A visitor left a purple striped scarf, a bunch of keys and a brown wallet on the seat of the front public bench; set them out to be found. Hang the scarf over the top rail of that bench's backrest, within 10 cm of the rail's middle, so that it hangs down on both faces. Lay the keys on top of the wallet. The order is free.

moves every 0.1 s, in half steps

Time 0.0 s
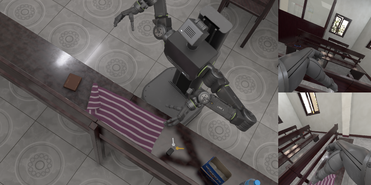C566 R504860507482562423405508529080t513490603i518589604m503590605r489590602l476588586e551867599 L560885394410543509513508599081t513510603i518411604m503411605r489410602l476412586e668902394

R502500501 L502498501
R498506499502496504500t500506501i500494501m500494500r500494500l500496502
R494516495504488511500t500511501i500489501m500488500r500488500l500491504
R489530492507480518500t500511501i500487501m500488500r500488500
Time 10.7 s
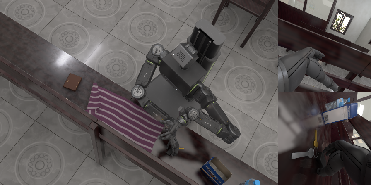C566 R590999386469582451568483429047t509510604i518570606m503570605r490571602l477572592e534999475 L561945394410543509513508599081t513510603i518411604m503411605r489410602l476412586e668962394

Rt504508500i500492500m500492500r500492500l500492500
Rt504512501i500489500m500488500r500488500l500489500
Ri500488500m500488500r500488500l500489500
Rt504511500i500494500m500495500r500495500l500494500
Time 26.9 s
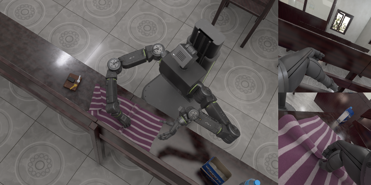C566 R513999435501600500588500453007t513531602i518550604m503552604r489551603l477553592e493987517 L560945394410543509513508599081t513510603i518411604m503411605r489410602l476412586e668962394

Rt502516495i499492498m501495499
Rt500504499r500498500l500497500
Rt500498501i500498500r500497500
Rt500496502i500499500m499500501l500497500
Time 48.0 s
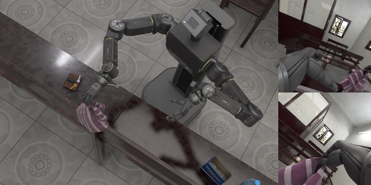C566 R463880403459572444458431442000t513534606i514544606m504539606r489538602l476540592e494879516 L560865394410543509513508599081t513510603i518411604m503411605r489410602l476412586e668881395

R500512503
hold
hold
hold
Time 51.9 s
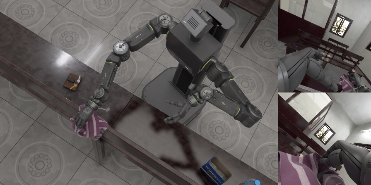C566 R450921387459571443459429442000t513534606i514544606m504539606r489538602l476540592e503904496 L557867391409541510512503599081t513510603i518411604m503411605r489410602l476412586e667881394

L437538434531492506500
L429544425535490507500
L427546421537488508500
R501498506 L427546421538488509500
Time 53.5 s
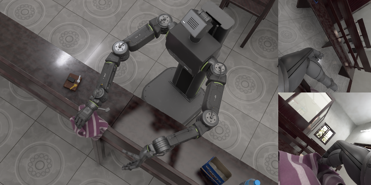C566 R450921387459571443459430442000t513534606i514544606m504539606r489538602l476540592e502904497 L507898338402514512498426567081t513510603i518411604m503411605r489410602l476412586e614889389

hold
hold
hold
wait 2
L501496506
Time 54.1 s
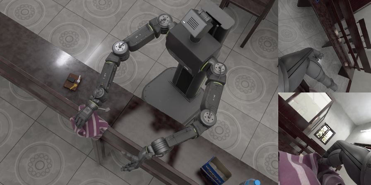C566 R450921387459571443459430442000t513534606i514544606m504539606r489538602l476540592e502904497 L507898337402513511498426567081t513510603i518411604m503411605r489410602l476412586e611889390

L501496508
hold
L502496507
hold
hold
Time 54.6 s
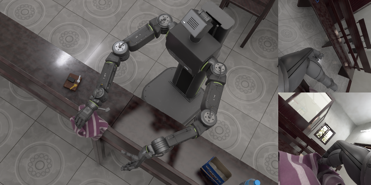C566 R450921387459571443459430442000t513534606i514544606m504539606r489538602l476540592e502904497 L507898338402513511498426567081t513510603i518411604m503411605r489410602l476412586e612889390

hold
Rt502520492i502487495m500496497r500501500l500501500
Rt501508496i503494498m499506501r500507500l499505501
Rt500493499i502508500m500511499r500515501l499516501
Rt499486499i502514499m500520501r500515500l500517500
Rt499484499i501515499m500515500
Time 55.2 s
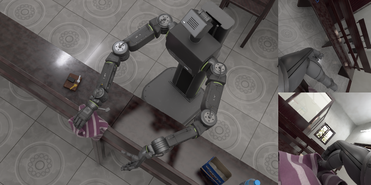C566 R450921387459571443459430442015t513526604i517553605m503554606r489553602l476555593e502904497 L507898338402513511498426567081t513510603i518411604m503411605r489410602l476412586e612889390

Rt500490500i501509500m500508500r500508499l501505499
Rt500497500m500502499r500505500l501504499
hold
R504488505t500497500i500503500m500504500r500505500l500506500
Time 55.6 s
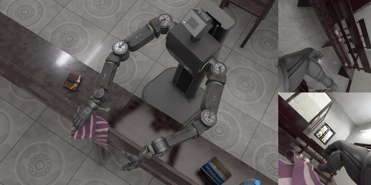C566 R450921387459571443459430442026t513520604i518559606m503559605r489559602l477560591e502904497 L507898338402513511498426567081t513510603i518411604m503411605r489410602l476412586e612889390

R507464510t500491500i500508500m500509500r500510500l501507500
R509438517t500486500i500514500m500514500r500514500l500514500
R514420528r500511500l500510500 L502498504
R520412540t500499500i500500499m500500499r501500500l500501500e470450545
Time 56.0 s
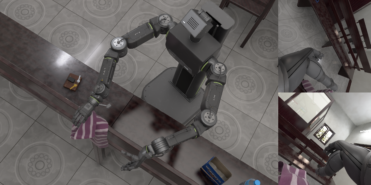C566 R452910390459571443459429443052t513507604i518572606m503572605r489572602l477574592e499899500 L507898338402513511498426567081t513510603i518411604m503411605r489410602l476412586e612889390

R524414558t500498500i500501500m500501500r500501500l500501500e466448565
R529424577t500494500i500506500m500506500r500506500l500506498
R535440599
R538454615l500504499
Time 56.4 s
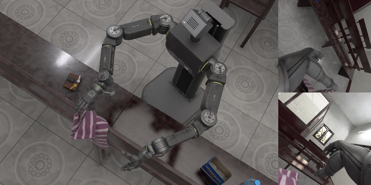C566 R457897404459571443459429443061t512503604i518577606m503577605r489577602l477578590e493892515 L507898338402513511498426567081t513510603i518411604m503411605r489410602l476412586e612889390

R539464623
R541470624t500499500e480488618
R539472620e490484613
R537476606
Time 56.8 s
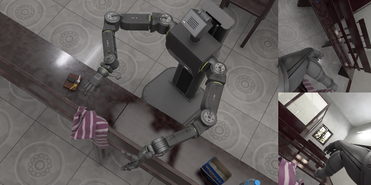C566 R464892425458570442459429443063t512501604i518577606m503577605r489578602l477579590e488890537 L507898338402513511498426567081t513510603i518411604m503411605r489410602l476412586e612889390

R529480585
R519488555
R508494529
hold
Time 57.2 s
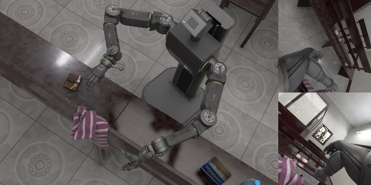C566 R467890434459571443459429443063t512501604i518577606m503577605r489578602l477579590e489889548 L507897338402513511498426567081t513510603i518411604m503411605r489410602l476412586e612889390

R503498502
hold
hold
hold
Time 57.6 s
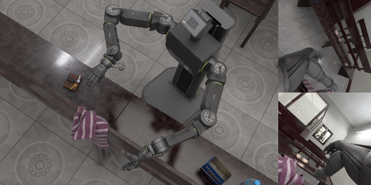C566 R467890434459571443459429442063t512501604i518577606m503577605r489578602l477579590e489889548 L507898338402513511498426567081t513510603i518411604m503411605r489410602l476412586e612889390

hold
hold
hold
hold
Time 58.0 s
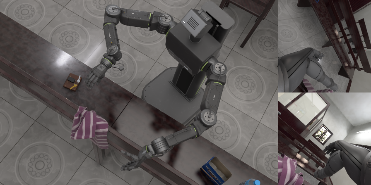C566 R467890434459571443459429442063t512501604i518577606m503577605r489578602l477579590e489889548 L507898338402513511498426567081t513510603i518411604m503411605r489410602l476412586e612889390

done
